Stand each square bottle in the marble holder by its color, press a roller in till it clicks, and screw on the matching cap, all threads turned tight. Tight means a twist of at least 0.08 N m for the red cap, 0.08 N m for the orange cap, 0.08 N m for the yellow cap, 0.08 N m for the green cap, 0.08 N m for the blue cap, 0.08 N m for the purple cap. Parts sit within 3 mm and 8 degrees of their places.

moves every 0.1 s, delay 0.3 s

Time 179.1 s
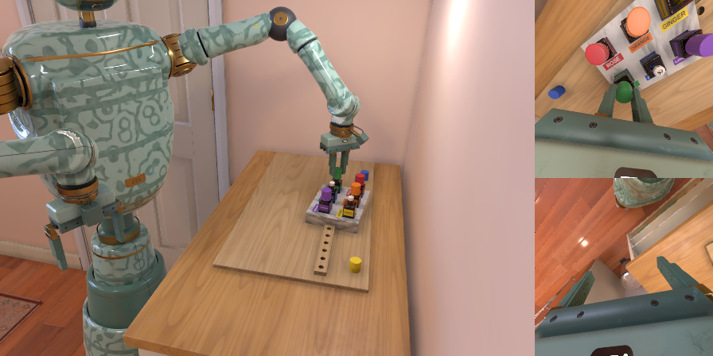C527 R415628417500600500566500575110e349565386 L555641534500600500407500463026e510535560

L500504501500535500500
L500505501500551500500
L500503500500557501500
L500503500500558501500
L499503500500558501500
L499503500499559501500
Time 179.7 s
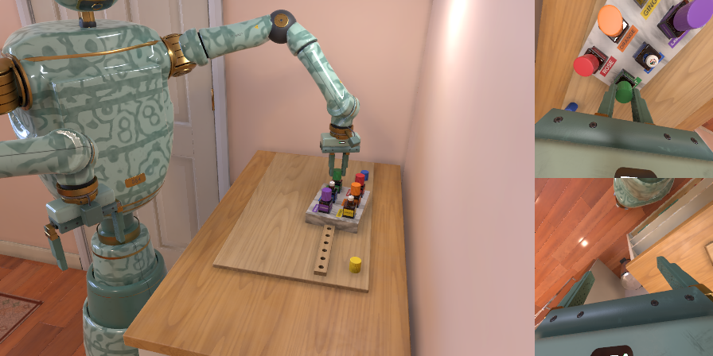C527 R415628417500600500566500575110e349565386 L555642534500600500400500505026e511538564

L499503500500558501500
L500503500500558501500e499506506
L500503500500559501500e500505502
L500503500500558501500e500502500
L499503500500558500500e500501500
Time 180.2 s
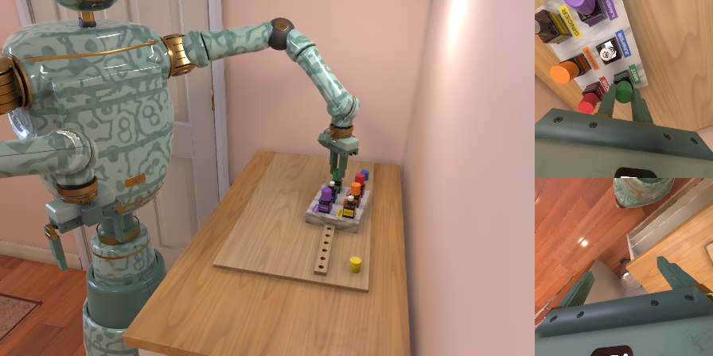C527 R415628417500600500566500575110e349565386 L555642534500600500455500589026e511544571

L499502500500558500500e501500498
L499502500500558501500e501503499
L500502500501558501500e500501499
L499502500500559500500e501500498
L499502500500558500500
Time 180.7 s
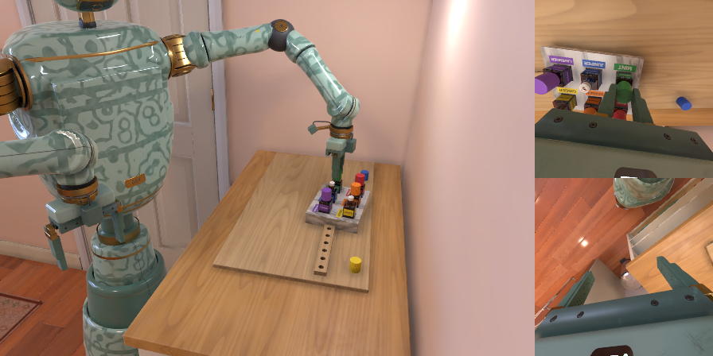C527 R415628417500600500566500575110e349565386 L555642534501600500556500583026e510545572

L500502500500558501500e501502497
L500502500500558501500e501501497
L499502500500559500500e501500498
L499502500500558500500e500499499
L500502500500558500500e501500497
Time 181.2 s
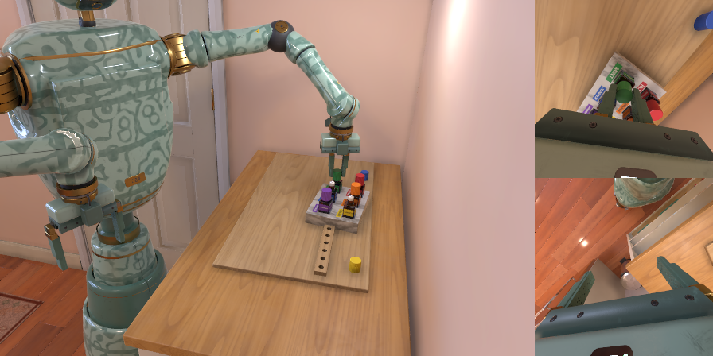C527 R415628417500600500566500575110e349565386 L555642533500600500600500492026e511545572

L500502500500559500500e501501498
L500502500500558500500e500501500
L500502500500558501500e500502500
L500502500500558501500e500503501
L499502500500558500500
